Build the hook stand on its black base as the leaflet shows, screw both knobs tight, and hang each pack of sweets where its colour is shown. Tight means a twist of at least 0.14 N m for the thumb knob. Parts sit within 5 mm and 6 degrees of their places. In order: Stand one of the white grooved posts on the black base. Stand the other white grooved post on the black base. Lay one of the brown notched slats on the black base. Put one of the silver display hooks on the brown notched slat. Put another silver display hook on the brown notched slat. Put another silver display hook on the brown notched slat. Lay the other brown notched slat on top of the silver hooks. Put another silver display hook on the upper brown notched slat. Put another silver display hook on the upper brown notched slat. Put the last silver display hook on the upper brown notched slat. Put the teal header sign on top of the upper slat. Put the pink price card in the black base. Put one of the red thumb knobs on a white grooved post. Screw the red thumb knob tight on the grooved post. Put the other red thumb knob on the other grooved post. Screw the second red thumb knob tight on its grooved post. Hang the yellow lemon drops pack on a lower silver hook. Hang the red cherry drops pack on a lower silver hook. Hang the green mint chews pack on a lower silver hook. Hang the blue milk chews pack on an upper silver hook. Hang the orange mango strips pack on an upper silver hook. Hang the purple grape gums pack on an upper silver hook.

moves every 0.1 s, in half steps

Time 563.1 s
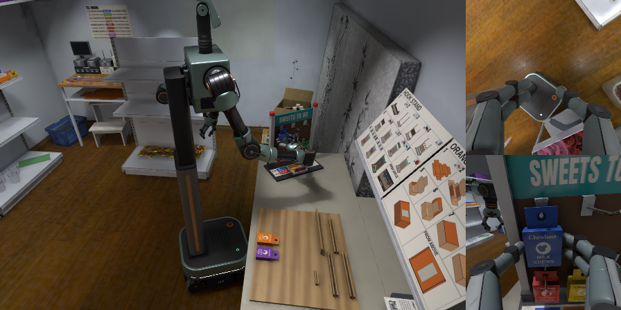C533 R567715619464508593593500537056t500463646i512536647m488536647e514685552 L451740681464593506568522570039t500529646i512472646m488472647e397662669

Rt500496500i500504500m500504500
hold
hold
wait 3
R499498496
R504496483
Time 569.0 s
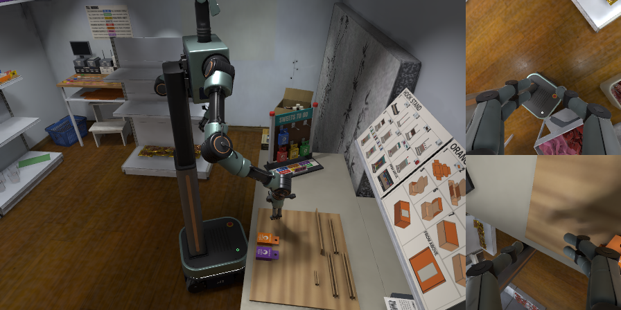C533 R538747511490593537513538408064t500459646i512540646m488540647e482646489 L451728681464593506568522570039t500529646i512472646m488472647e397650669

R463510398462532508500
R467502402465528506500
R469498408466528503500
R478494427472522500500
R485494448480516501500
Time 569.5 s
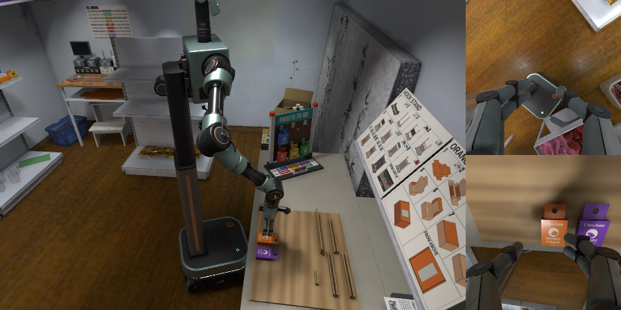C533 R531748487492599511489510401064t500459646i512540646m488540647e480633481 L451728681464593506568522570039t500529646i512472646m488472647e397650669

R490494469487510500500
R494496487
hold
hold
R501498502
hold
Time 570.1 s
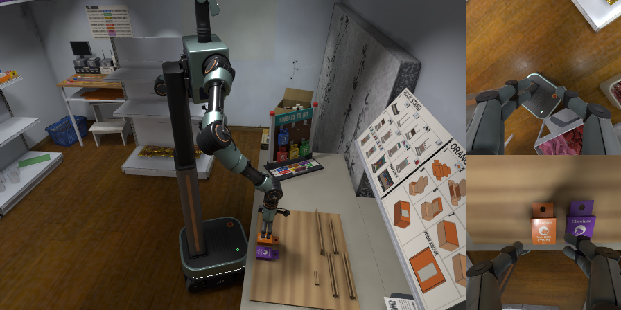C533 R530747483492599508486506401064t500459646i512540646m488540647e481630480 L451728681464593506568522570039t500529646i512472646m488472647e397650669

R500504503
R500516503
R500528503500502500500
R501540502
R501544504
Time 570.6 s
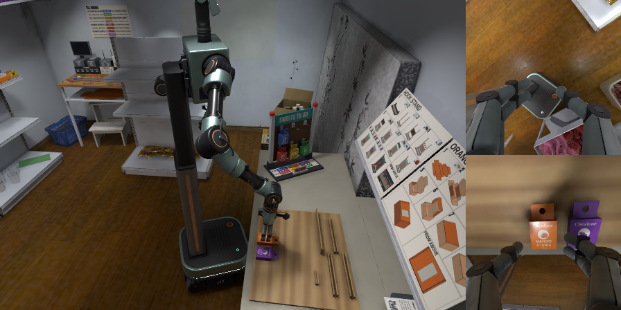C533 R530753484492599508485507401064t500459646i512540646m488540647e479639484 L451728681464593506568522570039t500529646i512472646m488472647e397650669

R498542507497500500500
R497538505
R497532503
R497522503
R500510503
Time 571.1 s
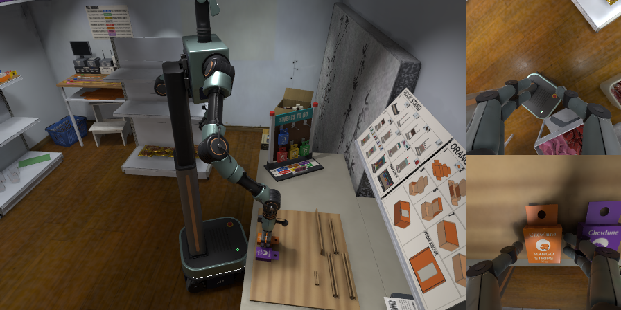C533 R529763484492599507485506401064t500459646i512540646m488540647e478649492 L451728681464593506568522570039t500529646i512472646m488472647e397650669

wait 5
R501500502
hold
hold
R501498502t500503500i500498500m500497500
Rt500505500i500495500m500495500
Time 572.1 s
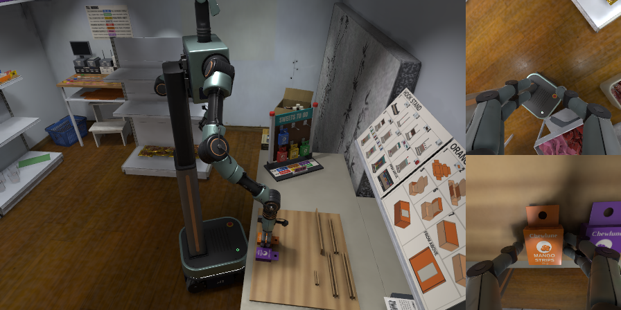C533 R530763485492599507485505401062t500460646i512539646m488539647e478650492 L451728681464593506568522570039t500529646i512472646m488472647e397650669

Rt500505500
Rt500505500i500495500m500495500
Rt500505500i500495500m500495500
Rt500501500i500495500m500495500
Rt500503500i500499500m500498500
Rt500510498i500495499m500494499
Rt500517496i500490498m500490498
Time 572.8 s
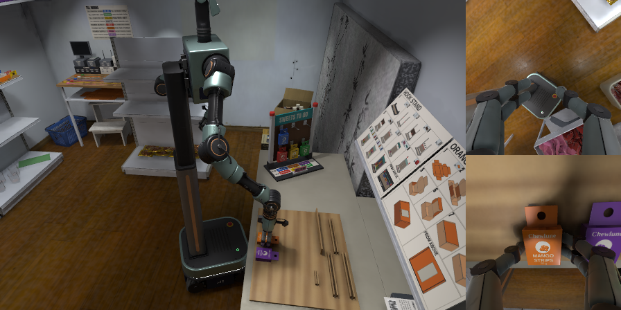C533 R530763485492599507485506401052t500465646i512534647m488534647e478650492 L451728681464593506568522570039t500529646i512472646m488472647e397650669

Rt500518496i500488498m500488498
Rt500518496i500486497m500486497
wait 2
R498486501
R498470501
R500450500
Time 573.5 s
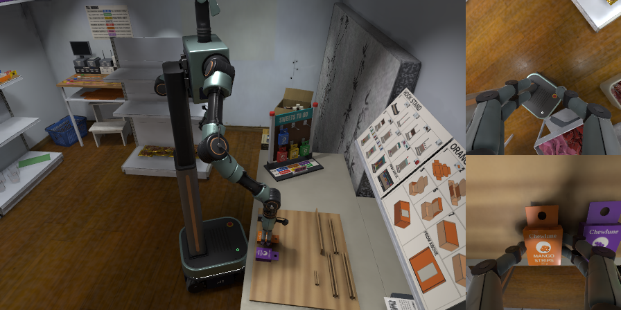C533 R530761485492599507485506401050t500467645i512534646m488534647e478647490 L451728681464593506568522570039t500529646i512472646m488472647e397650669

R500438500
R500442503
R500456503
R500474503
hold
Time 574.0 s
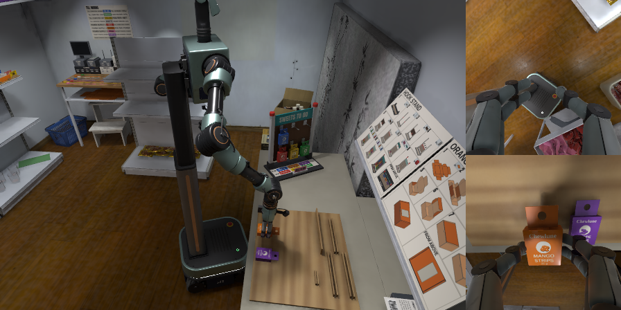C533 R530749484492599507485505401050t500467645i512534646m488534647e480632481 L451728681464593506568522570039t500529646i512472646m488472647e397650669

hold
hold
R509498514506498500500
R517496530510496499500
R530494551514492498500
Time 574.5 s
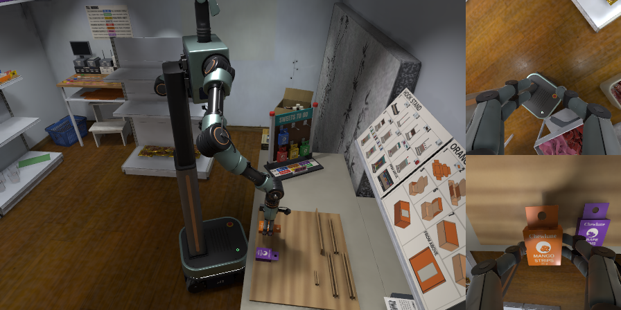C533 R532748489492599512487511401050t500467645i512534646m488534647e480634481 L451728681464593506568522570039t500529646i512472646m488472647e397650669

R538492567520486496500
R548486582526484496500
R553482591529482494500
R557476596532480491500
R556472594531478490500
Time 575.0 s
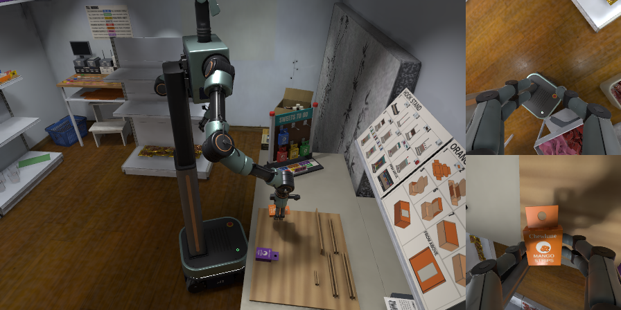C533 R546744511494594535504535406050t500467645i512534646m488534647e483644487 L451728681464593506568522570039t500529646i512472646m488472647e397650669

R555468590531476490500
R555462593531476487500
R552456590531476487500
R551452588530476485500
R551448585530474483500
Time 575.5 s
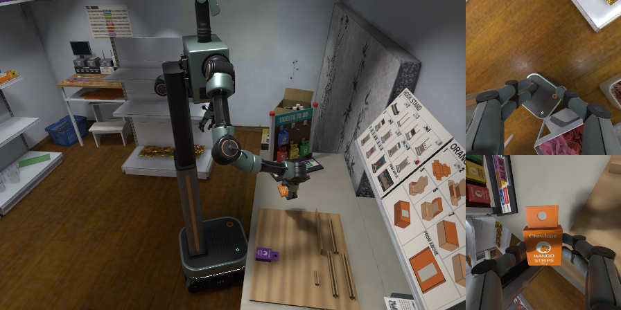C533 R560733536494581558530557423050t500467645i512534646m488534647e490654495 L451728681464593506568522570039t500529646i512472646m488472647e397650669

R547446583530474483500
R546440582531474481500
R542436580530474480500
R542430580530472477500
R536430574528474477500
